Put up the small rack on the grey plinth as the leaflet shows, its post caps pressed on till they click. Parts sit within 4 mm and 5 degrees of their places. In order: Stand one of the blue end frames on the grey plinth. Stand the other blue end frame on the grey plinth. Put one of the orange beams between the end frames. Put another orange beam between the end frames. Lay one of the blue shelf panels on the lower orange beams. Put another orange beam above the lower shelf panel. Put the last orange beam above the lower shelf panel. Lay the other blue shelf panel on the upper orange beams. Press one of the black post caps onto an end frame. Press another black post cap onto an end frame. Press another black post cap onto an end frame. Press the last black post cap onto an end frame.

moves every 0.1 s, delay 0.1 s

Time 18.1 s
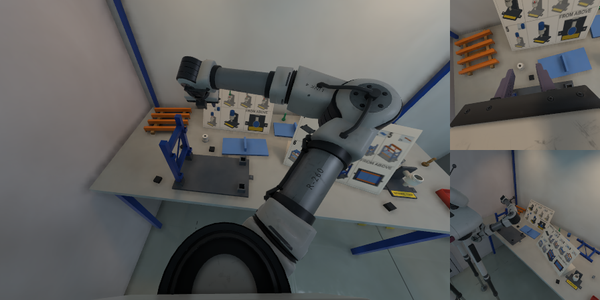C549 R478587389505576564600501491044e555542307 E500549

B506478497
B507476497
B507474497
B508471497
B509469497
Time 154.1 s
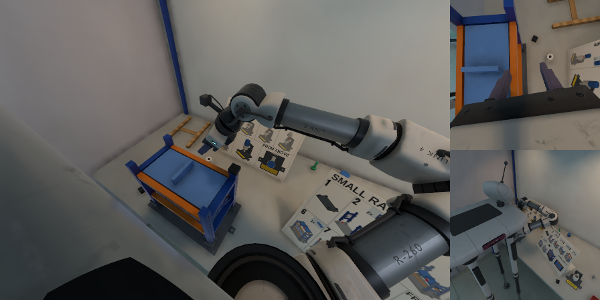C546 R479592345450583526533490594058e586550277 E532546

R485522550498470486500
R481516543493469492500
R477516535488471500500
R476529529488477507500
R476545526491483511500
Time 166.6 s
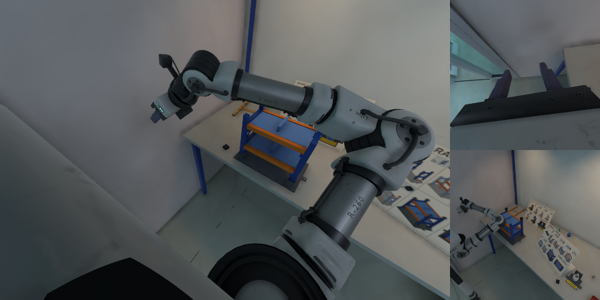C546 R447567352434564539551500586058e570549301 E532546

hold
hold
hold
R508515510496509498500e498497500
R516531520493518495500e496499504
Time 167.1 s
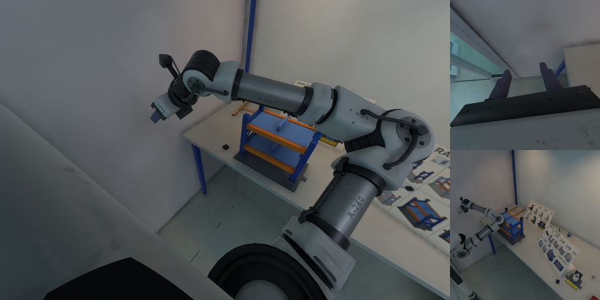C546 R447567352435565540552500585058e570549301 E532546

R522544528491526493500e492507512
R524549532490530493500e488506516
R527552534491533494500e485503516
R528551534494534494500e484508519
R527552533496535494500e480509522
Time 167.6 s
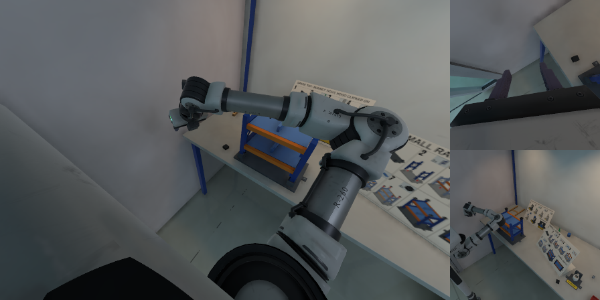C546 R461594370470579554590504544058e564552309 E532546

R527552532497536494500e475506523
R527552531499536495500
R527551531502536495500
R528551531505536495500
R527551531507536495500
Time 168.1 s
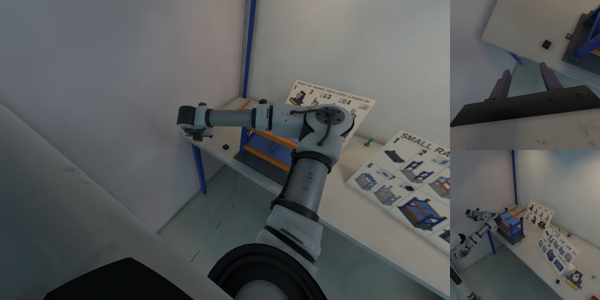C546 R474621387514579559598496481058e550558321 E532546

R526551530509535495500
R526550529511534495500e460528523
R526548528512531495500e462530519
R525543526512526495500
R521534521509517496500
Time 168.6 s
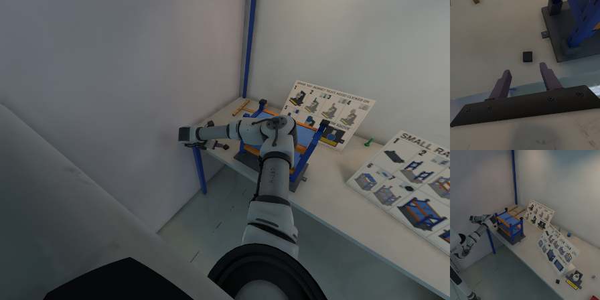C546 R488646402553566553572498431058e532574331 E532546

R516524516505508498500
R510512508502503499500
R504504503
hold
hold
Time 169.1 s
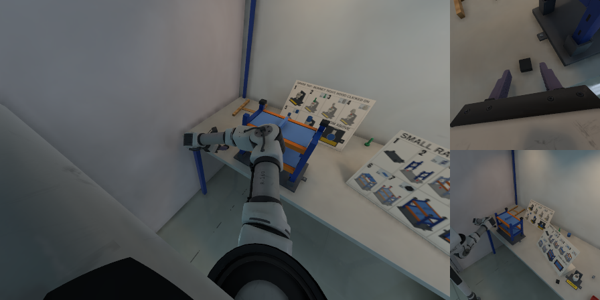C546 R492653406558562552566500425058e529579332 E532546

hold
R506508505
R513516511500499500500
R516518513
R513514512
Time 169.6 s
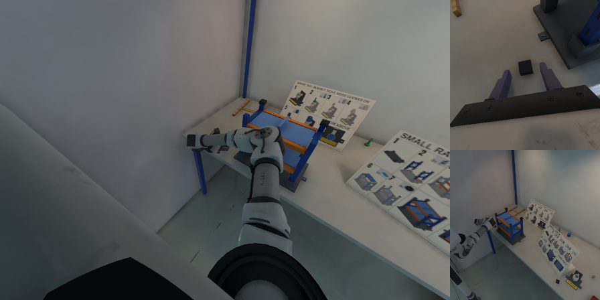C546 R496658410558562552567500426058e530582332 E532546

R507508507
R503503503
hold
R500500499500500500460
R500500500500500500460
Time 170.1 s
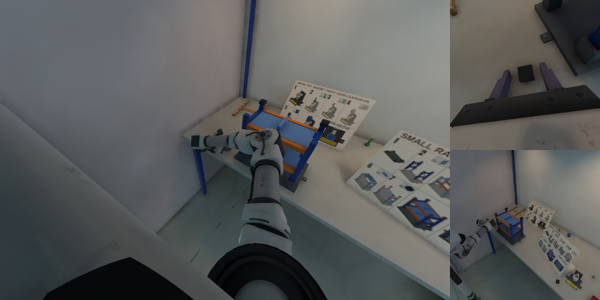C546 R498660411558562552567500426058e530583332 E532546

R500500500500500500460
hold
R500500500500500500460
R500500500500500500460
hold
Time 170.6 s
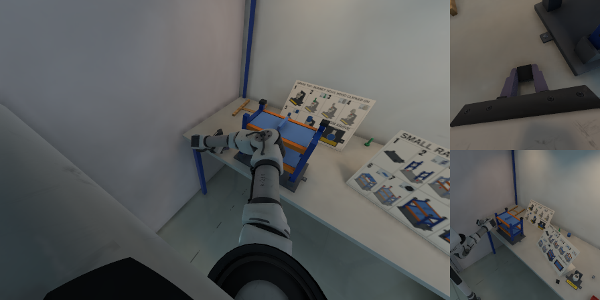C546 R498660411558562552567500426028e530583332 E532546

hold
hold
hold
R500485500
R501469500
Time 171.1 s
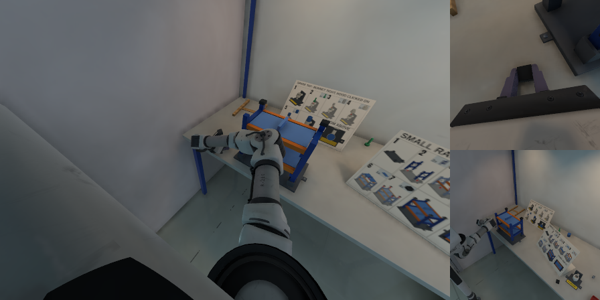C546 R498658411558562552567500426028e531582332 E532546

R502454499
R503448497500499500500
R505442496
R507440495500499500500e513461490
R507438495500499500500
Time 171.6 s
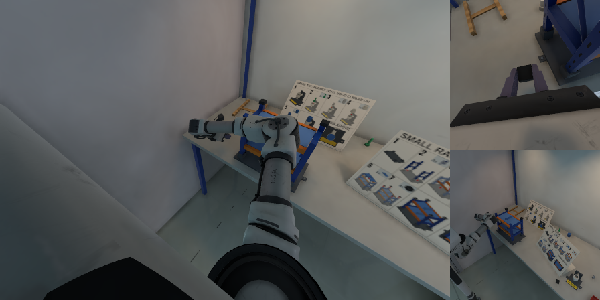C546 R500630410557562554568500427028e538565328 E532546

R507437494500499500500
R508437494499499500500
R509438494499498500500
R509438493500498500500e515476484
R511440490500498500500e517481483
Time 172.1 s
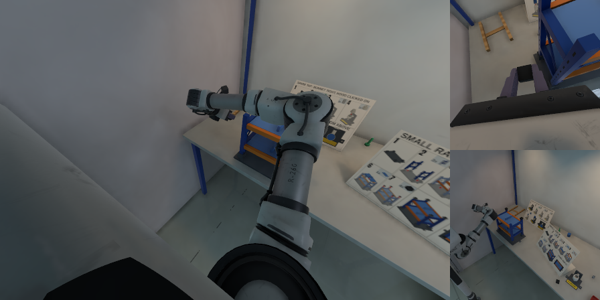C546 R504598406555563555571500429028e545548320 E532546

R517447485500497500500e525489481
R524457479500495499500e533494476
R531478473500493500500e542498469
R533497472500492500500
R524514479500494500500
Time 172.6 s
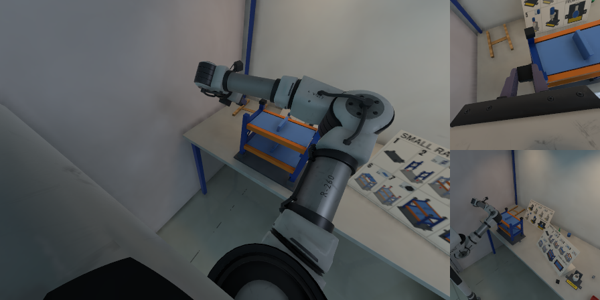C546 R516580396550563560577501436028e558544310 E532546

R512521489
R504516497
hold
R500501500
hold
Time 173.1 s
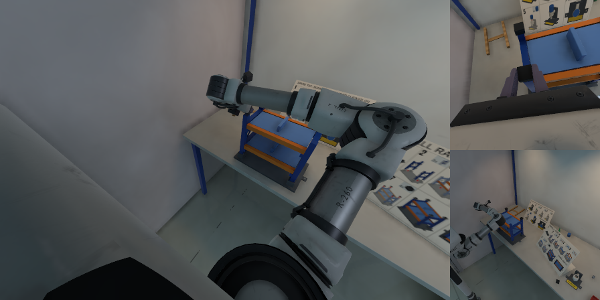C546 R521586392548563562579500439028e567547304 E532546

hold
hold
hold
hold
hold
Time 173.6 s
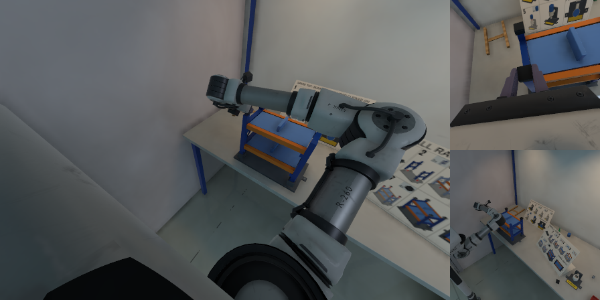C546 R521586392548563562579500439028e567547304 E532546

hold
hold
R501501500500500502500
R501502500500500504500
R501503500500499506500
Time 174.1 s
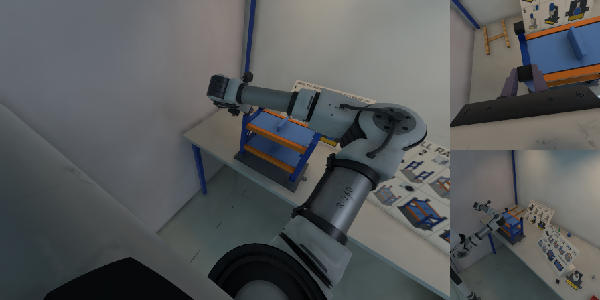C546 R521586392546564562579502439028e568548303 E532546

R501503500499499506500
R501503500499500506500
R501503500499500505500
R501504500500500504500
R500505500500500503500
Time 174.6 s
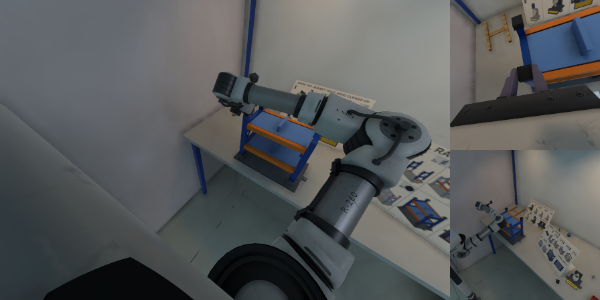C546 R521588392539569561579509439028e571551302 E532546

R497504500
R495502500
R496502500500500496500
R498504500501500493500
R500506500501500492500
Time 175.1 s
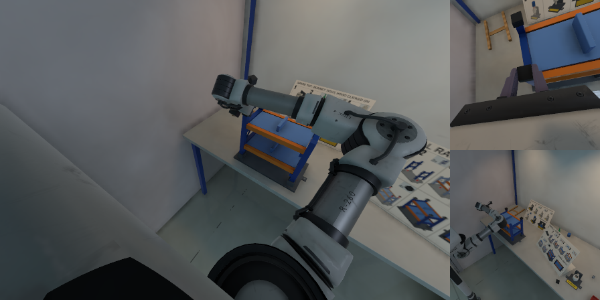C546 R520590392542567561579507439028e570551303 E532546

R501507500501500493500
R502510499500500495500
R501511500500500497500
R500510500
R500508501499500500500
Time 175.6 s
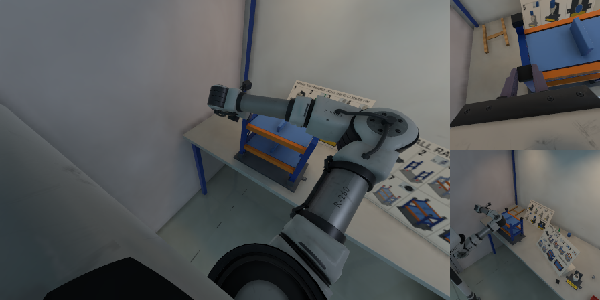C546 R520592393548562562579501439028e568550305 E532546

R500503501
R501498501
R501497501
hold
R500497500
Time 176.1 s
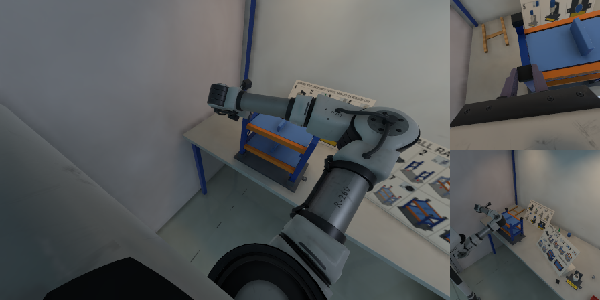C546 R521592392547563562579500439028e568549304 E532546

hold
hold
R499497499501500500518
hold
hold
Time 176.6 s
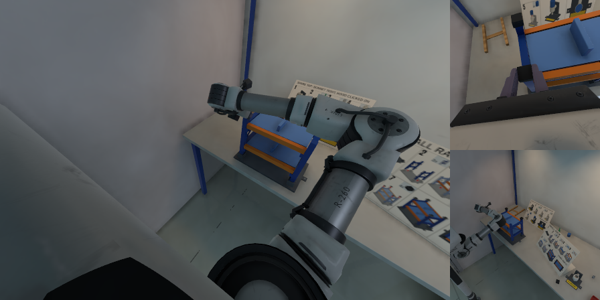C546 R521592392547563562579501439028e568549304 E532546

hold
R500501500
hold
hold
hold
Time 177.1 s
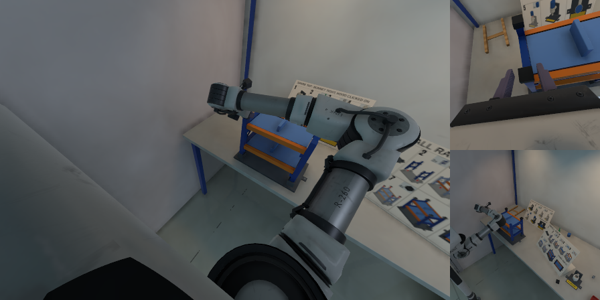C546 R520591392547563562579501439046e568549304 E532546

R496488492
R496477483500500500512
R511477472
R530487464499501500500
R545495460499503500500
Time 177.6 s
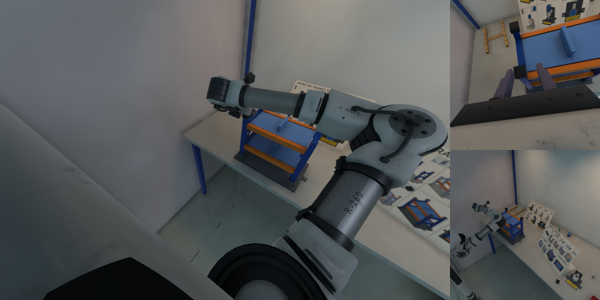C546 R525583382547563562579501439055e574545296 E532546

R551499459499504501500
R553501459499504501500
R554502459499504501500
R553502459499505501500
R553501459499505501500
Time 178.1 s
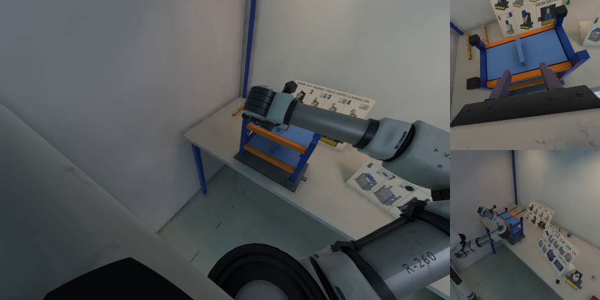C546 R552583361550564558575501434058e590549265 E532546

R553501459499506501500
R553501458499507501500
R553501458499508501500
R553501459498509501500
R553501459498510501500
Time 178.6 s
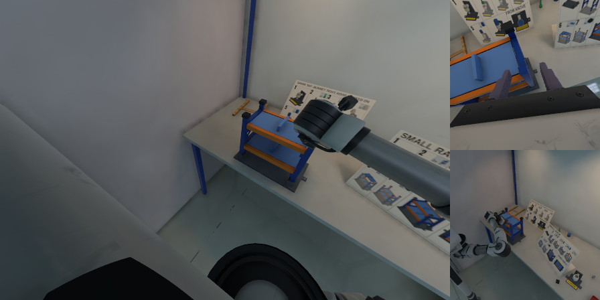C546 R580584340556566550566501425058e594557233 E532546

R553501458499510501500
R553501458499511500500
R553501458499513500500
R553505458499514500500
R552510458499514500500
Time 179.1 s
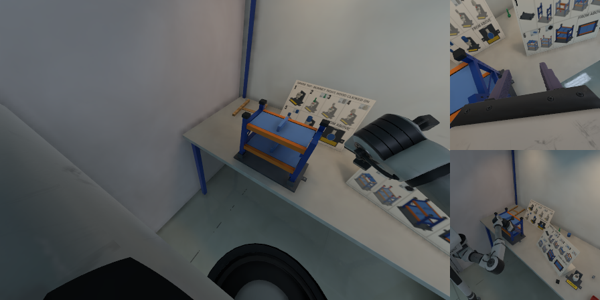C546 R609585318564568536549501413058e589563209 E532546

R551516459499514500500
R550520460499513500500
R549525461500513499500
R548528461500513499500e490513481
R546531462500513499500e492514486
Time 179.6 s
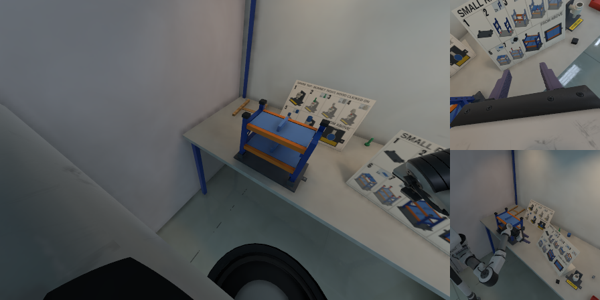C546 R635596298571568519527500404058e584571197 E532546

R545533463499513498500
R543536465500513498500
R542538465500513498500
R541540467500512498500
R541541467500512497500
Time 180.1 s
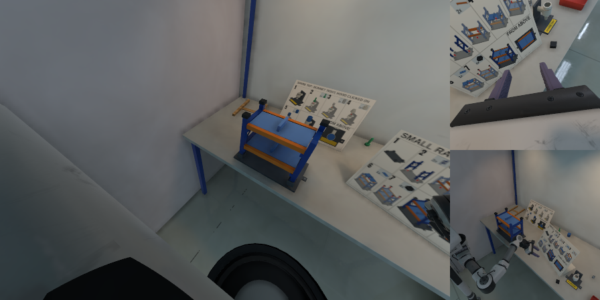C546 R656613281575566504506499400058e582579193 E532546

R540543468500511497500
R539544469500511497500
R538544470501511497500e502522507
R537544471501511497500
R537543473500510496500
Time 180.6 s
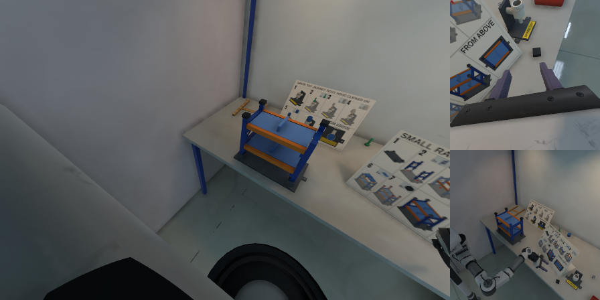C546 R677636264577563488485499401058e582592194 E532546

R535542476500509497500
R530534483500506498500
R523523489
R513511496
hold
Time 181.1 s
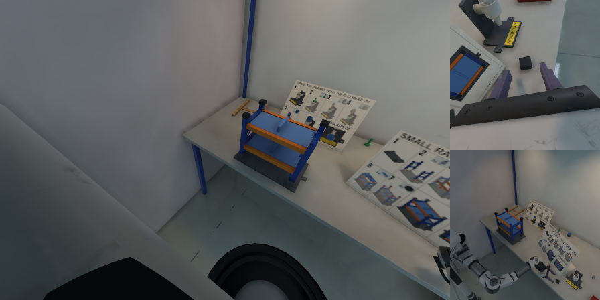C546 R692653253577560479474500403058e584602201 E532546

R500500502500500499500
hold
R500500501
hold
hold
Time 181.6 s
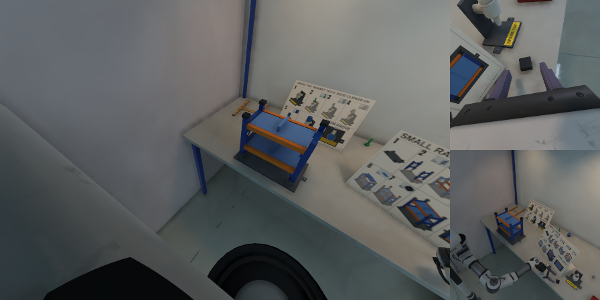C546 R693654254578559479474500403058e584603202 E532546

hold
R510507497
R520513495
R522516494
R518514495
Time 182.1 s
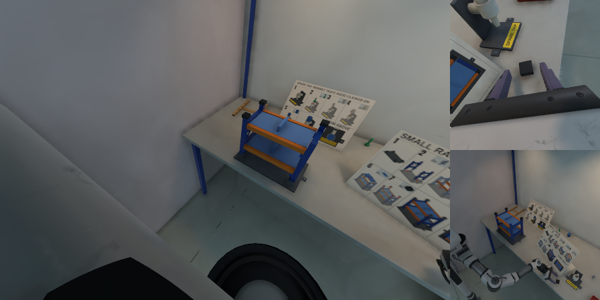C546 R699658252578560479474500403058e586604206 E532546

R510508497
hold
R500500500
R500500499501500500460
R500500499501500500460
